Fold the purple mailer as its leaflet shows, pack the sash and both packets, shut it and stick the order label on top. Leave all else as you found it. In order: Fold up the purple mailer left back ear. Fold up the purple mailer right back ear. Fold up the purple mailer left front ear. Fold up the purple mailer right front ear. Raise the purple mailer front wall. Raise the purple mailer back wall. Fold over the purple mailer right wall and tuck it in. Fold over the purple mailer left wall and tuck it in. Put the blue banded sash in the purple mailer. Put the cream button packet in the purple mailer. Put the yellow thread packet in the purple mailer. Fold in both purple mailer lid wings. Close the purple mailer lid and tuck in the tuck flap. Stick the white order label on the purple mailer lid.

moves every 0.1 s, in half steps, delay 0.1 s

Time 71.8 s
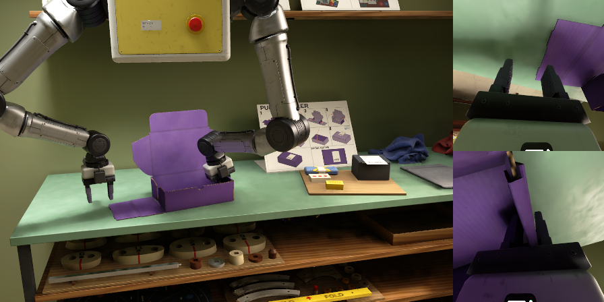C515 R499633618525596512588472539025e545569559 L400625574500600500591500541054e343539530

hold
hold
hold
hold
hold
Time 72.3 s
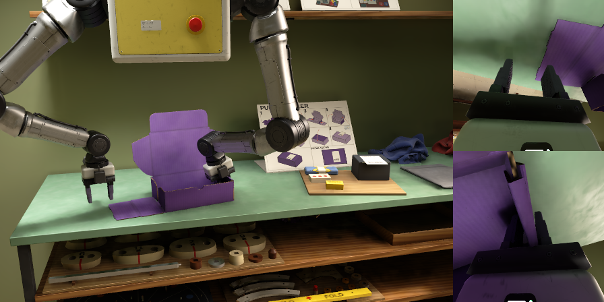C515 R499634618526596512588472539025e545569559 L400625574500600500591500541054e343539530

hold
R503526498
R502530499500500500500
hold
R503530498
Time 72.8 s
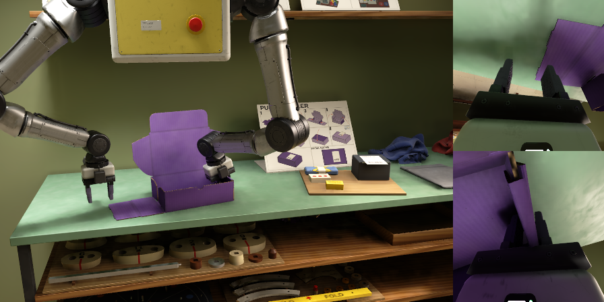C515 R499634618526596512588472539025e545569559 L400625574500600500591500541054e343539530

hold
hold
R501520497498500501500
R501512497498500504500
R498504497493500514500
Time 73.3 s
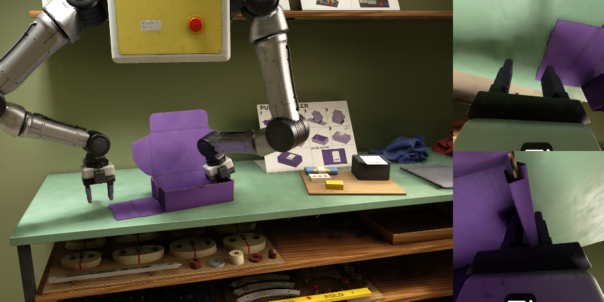C515 R499634618525596512588473539025e545569559 L400625574500600500591500541054e343539530

R497500495488500526500
R497502495486500533500
R495504496486500533500
R496506498491500523500
hold
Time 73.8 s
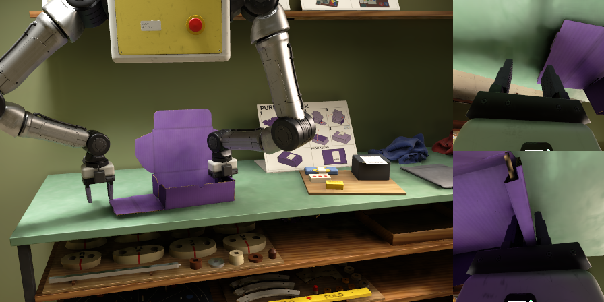C515 R498634617501600501591499541024e550567558 L400625574500600500591500541054e343539530

hold
R500500500500500500500 L500500500
hold
hold
hold
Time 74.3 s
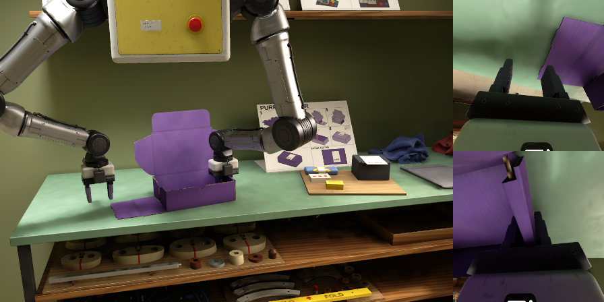C515 R498633617501600501591499540023e550567558 L400624574500600500591500541054e343539530

hold
R501500502
R505498504499500503500
R505502504
R505508504
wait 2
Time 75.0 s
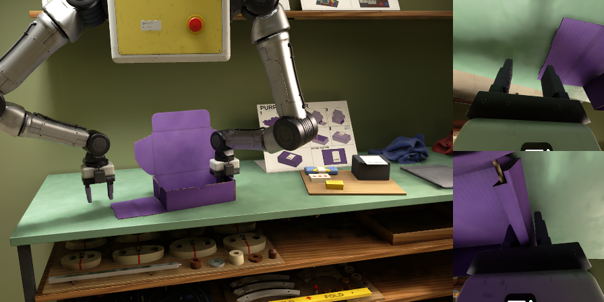C515 R499634618500600500591500540023e551567558 L400624574500600500591500541054e343539530

hold
hold
hold
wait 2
R502508503500500500477 L497538502
R500512504 L495570503
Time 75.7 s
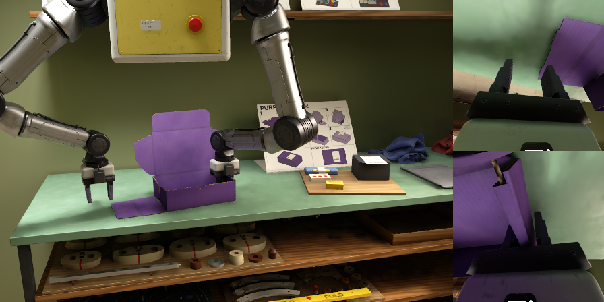C515 R499634618500600500591500540023e551567558 L400625574500600500591500541054e344540530

R500512504 L498564504499500498500
L500538504
L507518507
L516504506
L513492506
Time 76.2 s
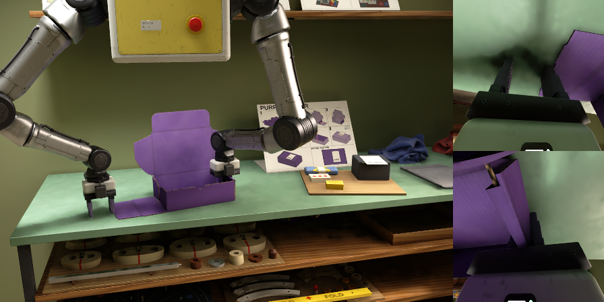C515 R499634618500600500592500540009e551567558 L400637575500600500591500541053e349545531

L512484504
L512478504
L513474506
L517466508
L524460511
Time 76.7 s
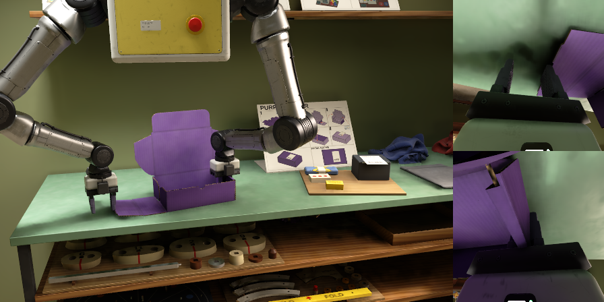C515 R499634618500600500591500541009e551567558 L401633575499600499591501541052e348544531

L537456517
L550454523
L569464530e533534514
L582480535
L586506538
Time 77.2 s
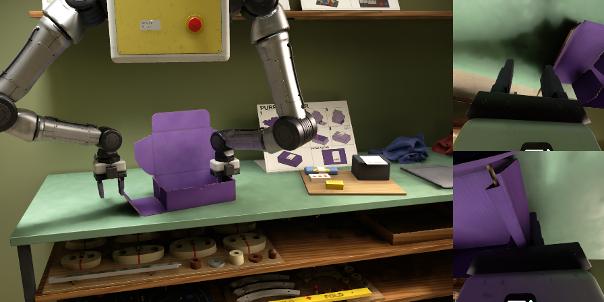C515 R499634618500600500591499541009e551567558 L410622579500600500591500541053e350547532

L577528534
L562554527
L539566516
L486536493
L437498472e445466485
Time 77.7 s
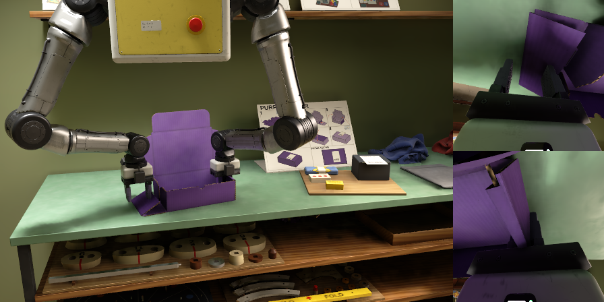C515 R499634618500600500591500541009e550567558 L428632587501600500591499541054e367559537

L403494460e419446478
L400510459e425444479
L423524469
L451530479
L477520491
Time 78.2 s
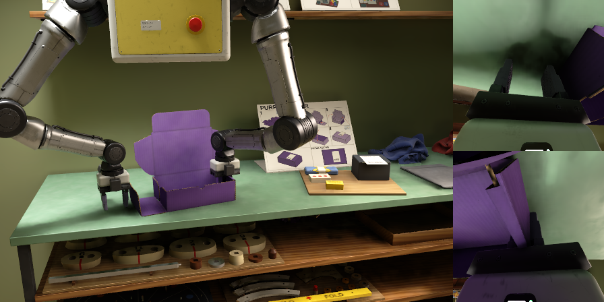C515 R499634618500600500591500541009e551567558 L409634579500600500591500541054e353549533

L491506497
hold
hold
L533502514
L564504530
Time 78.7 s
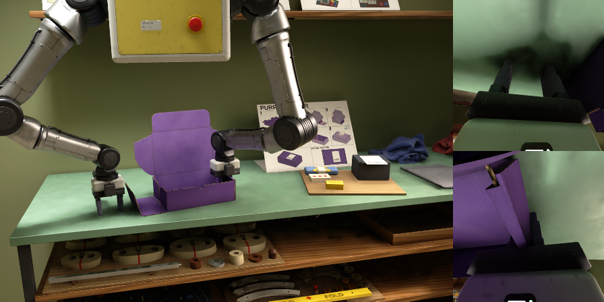C515 R499634618500600500591500541009e551567558 L406637577500600500591500541054e352548533

L567504531
L540500517
L519494507503502493500
L512488504508502483500
L513482506512500474500
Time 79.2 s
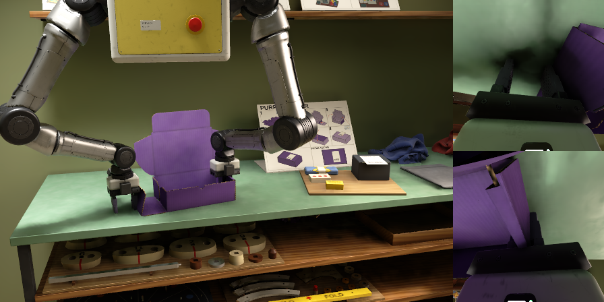C515 R499634619500600500591500541009e551567559 L417637582502600501591497540051e359554534

L516478506514500467500
L523472509517500463500
L529468512516500461500e464474499
L539466516516502461500e471480507
L548468519516502461500e484490508
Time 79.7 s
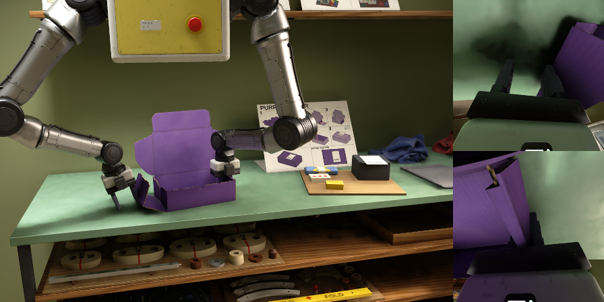C515 R499634619500600500591499541009e551567559 L420631584527595512587470539052e352548532

L555478522517500463500e495500510
L551482520515500464500
L536472515514500467500
L526462512512500471500
L524466511508500483500
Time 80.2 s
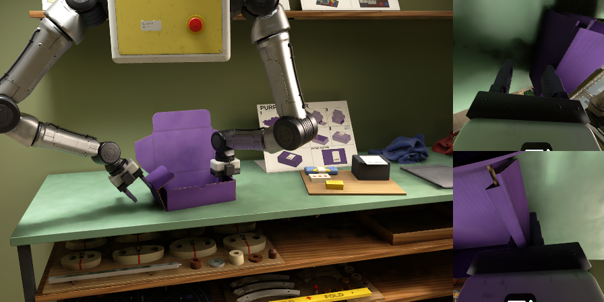C515 R499634619499600500591501541009e551567559 L432624589556579525572439532054e349546535

L531476516501502497500
L541488516494502516500
L545496519488500529500
L551506520483498537500
L550512523484500539500
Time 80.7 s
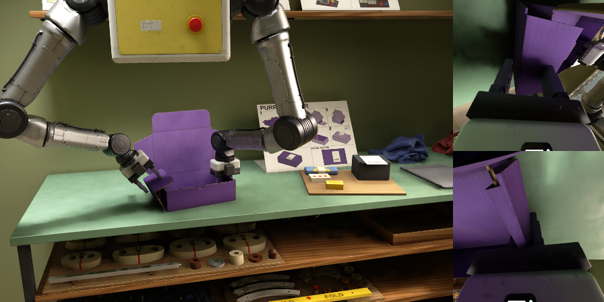C515 R499634619500600500591500541009e551567559 L442619593551583522576444534054e361555535

L535514518484500539500
L515516509485500536500
L504520502485500536500
L500528500483500537500
L497534499483500537500
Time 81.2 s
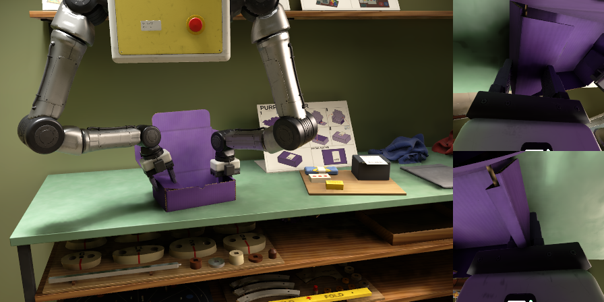C515 R499634619500600500591500541009e551567559 L449622596524597511588474539054e376564540

L496534498485500536500e548520534
L496522498491500523500
L497508499497500509500
hold
hold
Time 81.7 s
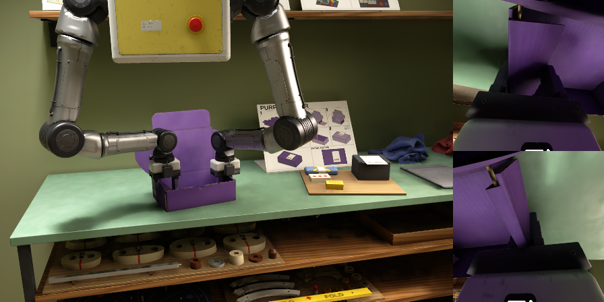C515 R499634619500600500591500541009e551567558 L449628596500600500591500541054e385568546

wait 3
L496502498
hold
L497502499
hold
hold
L491508497500500500490
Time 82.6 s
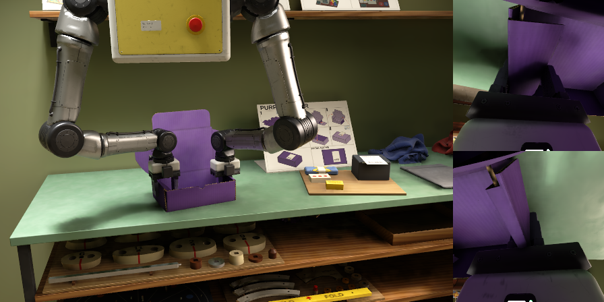C515 R499634619500600500591500541009e551567558 L449628596500600500591500541054e385568546

L484514494500500500490
L480518491498500501460
L480518491498500501460
L480514491500500500460
L477512491501500502464
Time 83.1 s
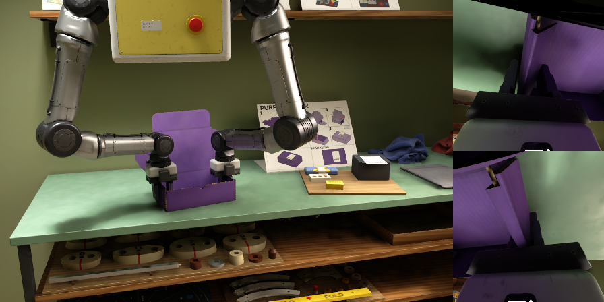C515 R499634619500600500591500541009e550567558 L446632595501600500591499541028e383567545

L480510491
hold
hold
hold
hold
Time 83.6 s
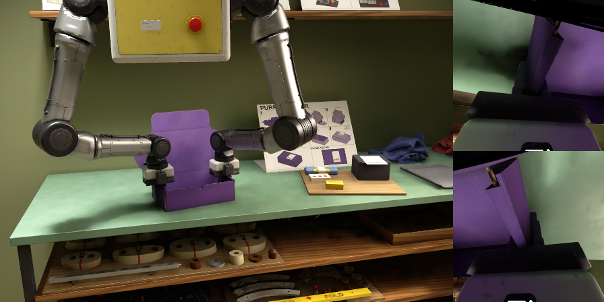C515 R498634618500600500591500541009e550567558 L444633594500600501591499541010e382566544

hold
hold
hold
hold
hold
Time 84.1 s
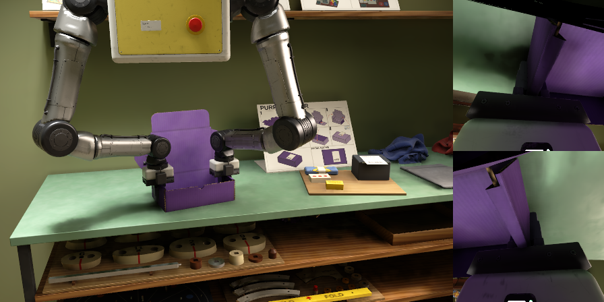C515 R498634618500600500591500541009e550567558 L443633594500600500591500541009e382566544

hold
hold
hold
hold
L499500498499500498516
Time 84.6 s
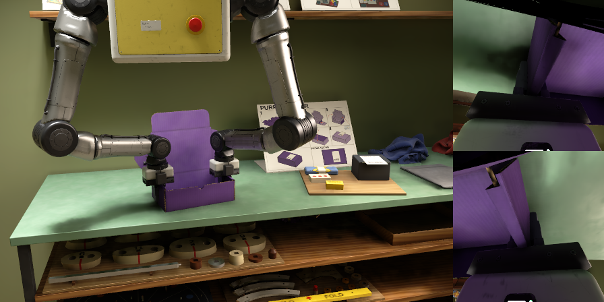C515 R498634618500600500591500541009e550567558 L443633594500600500591500541009e382566544

hold
hold
hold
L500502500500500500500
L499502498496500512500
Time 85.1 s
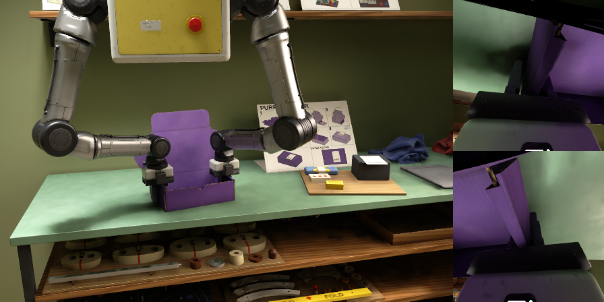C515 R498634618500600500591500541009e550567558 L443633594500600500591500541025e382566544

L495502496488500526500
L493504497486500533500
L492504495485500536500
L491506497488500526500
L491510497494500513500
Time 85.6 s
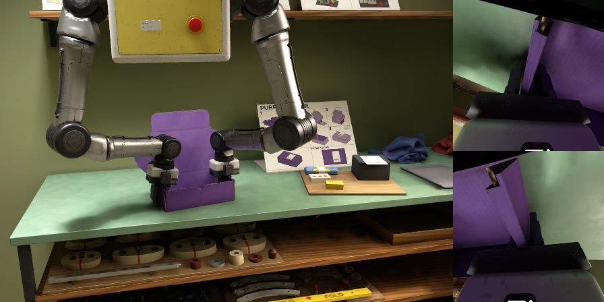C515 R498634618500600500591500541009e550567558 L442633594477597490589525539026e389569548

L491512497
L492512495499500503497
L492512495
hold
hold
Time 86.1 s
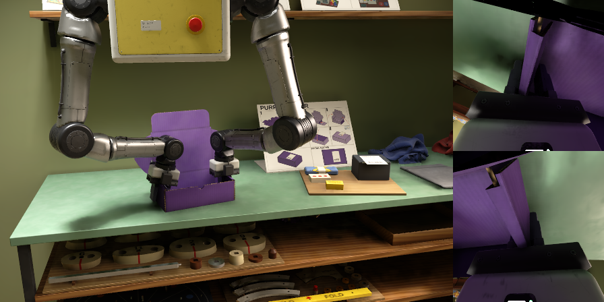C515 R498634618500600500591500541009e550567558 L442633593475596489588527539026e391569549

hold
hold
hold
hold
L492504495
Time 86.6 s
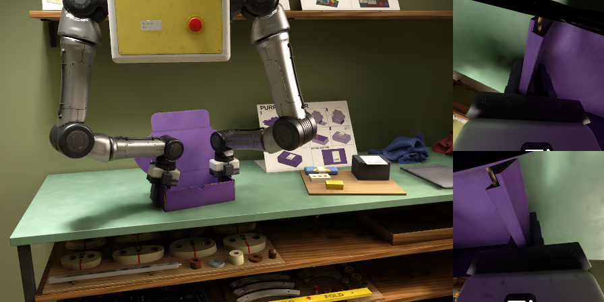C515 R498634618500600500591500541009e550567558 L442633593475596489588527539026e391569549

L492500495499502503500
L491498497
L491498497499500503500
hold
hold
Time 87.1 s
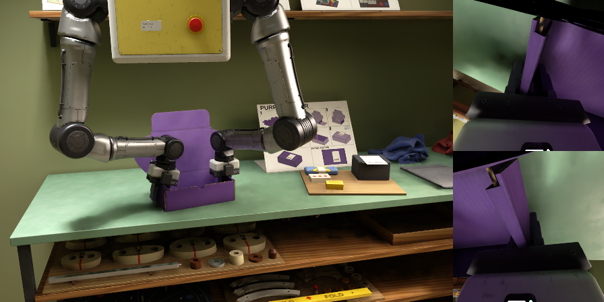C515 R498634618499600500591501541009e550567558 L442633593474596488588529539025e391569549

hold
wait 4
L493508497
L493514497500500500500
L496518498
L495522496
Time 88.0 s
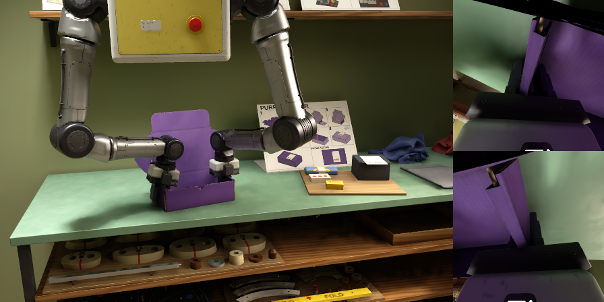C515 R498634618500600500591500541009e550567558 L442633593474596488588528539025e391569549

L496526498500500500500
L496528498
hold
L493524497
hold
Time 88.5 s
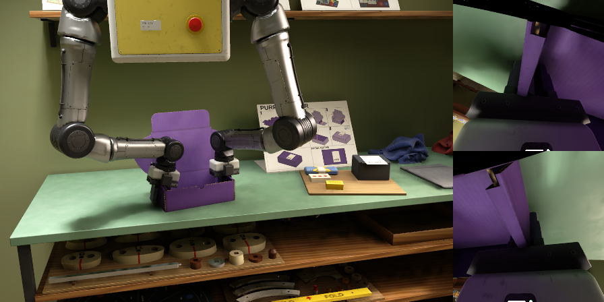C515 R498634618500600500591500541009e550567558 L442634593475596489588528539026e392569549

hold
L496512498500500500503
L496504498502500496500e487498501
L500496500507500486500
L503490501512502474500
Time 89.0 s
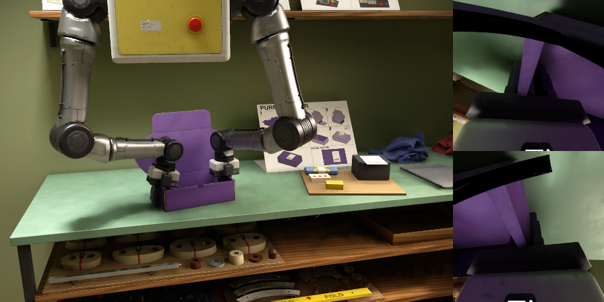C515 R498634618500600500591500541009e550567558 L442634593476597489588526539026e391569549

L506494501514502467500
L508500502513500468500
L507504503509500480500
L503506501505500492500
L500506500
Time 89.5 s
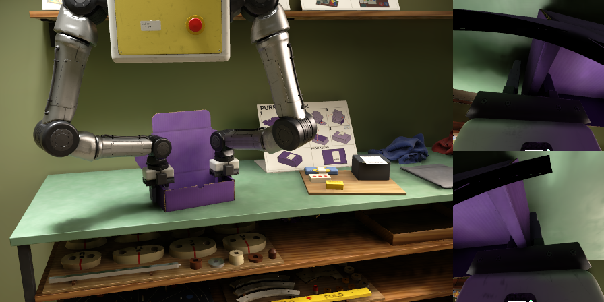C515 R498634618500600500591500541009e550567558 L443634594500600500592500540029e382566544

hold
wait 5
R501504502500500500518 L498500501500500500471
R499498503501500497500 L496498500
R503496505506500484500 L496498500500498500500
R506496506512500471500
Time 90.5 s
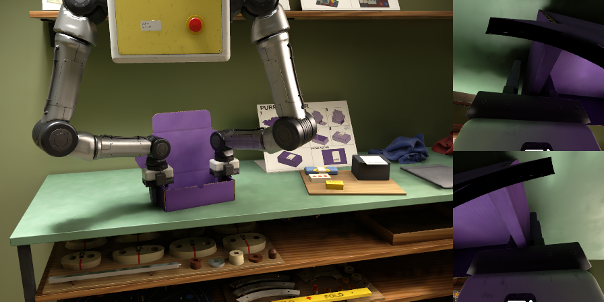C515 R498634619500600500591500541014e550567559 L443634594500600500592500540029e382566544

R507500503513500465500
R507502503514500467500
R504510502509500480500
R504518502503500491500
R506524501501500497500
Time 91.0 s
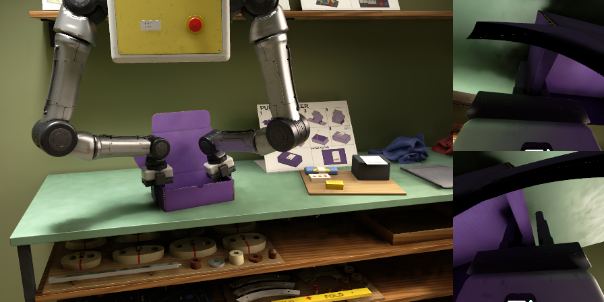C515 R500633620524596511588473539028e546569559 L443633594500600500591500541009e382566544

R504530500
R504530500
hold
hold
R502514499499500498535
R499500498498500501500
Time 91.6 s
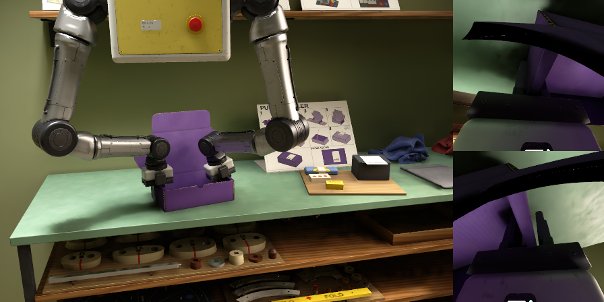C515 R500634620525596511588473539028e545569560 L443633594500600500591500541009e382566544

R499486498497500509500
R498468497492500517500
R498434494490500521500
R499406491489502524500
R509398492491506523500
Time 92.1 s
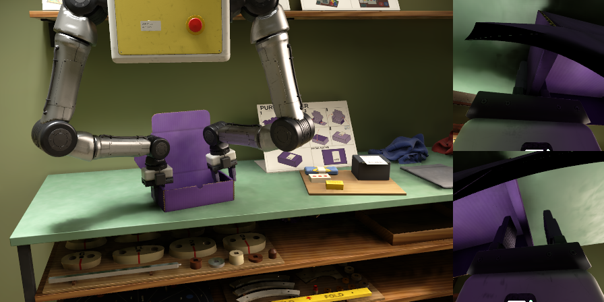C515 R499621618510599504591489540060e551567557 L443633594500600500591500541009e382566544

R525408494491514520500
R542438499494524513500
R560468504497534507500
R568488509498538501500
R568494513500538500500
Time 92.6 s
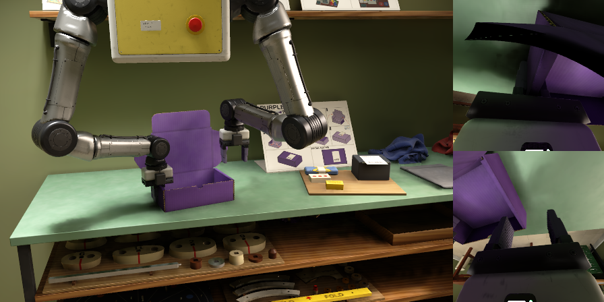C515 R509607618499600500598501521063e556565553 L443633594500600500591500541009e382566544

R566496517502538499500
R565496520500538500500
R563498524500538500500
R562500529500538500500
R558504532499538498500
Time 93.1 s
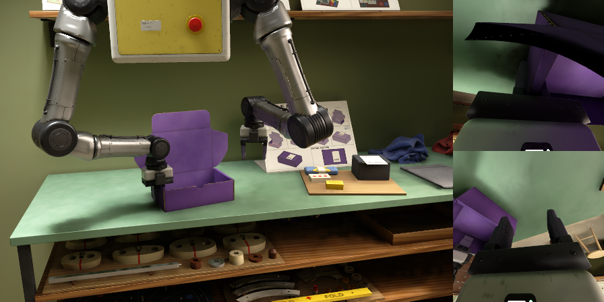C515 R527605624499600500599501486063e560563549 L443633594500600500591500541009e382566544

R558504534501538497500
R557504537502538499500
R558506539500538500500
R558506539500538500500e501504528
R558504539500538500500
